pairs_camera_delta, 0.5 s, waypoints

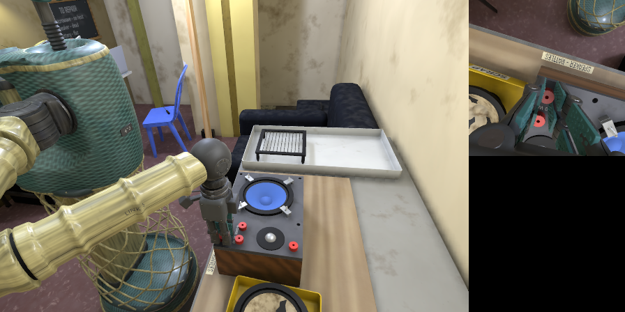R -31 198 666, 8 83 55, 22 -56 80, 16. Base. Camera 1551, -8 -83 -56

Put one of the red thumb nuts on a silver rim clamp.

position x=-1 y=-17 z=-10 rotation rx=-0.2 ry=-0.2 rz=-0.3 grip=-15 | base forward=+0 left=+0 turn_left=+0.0
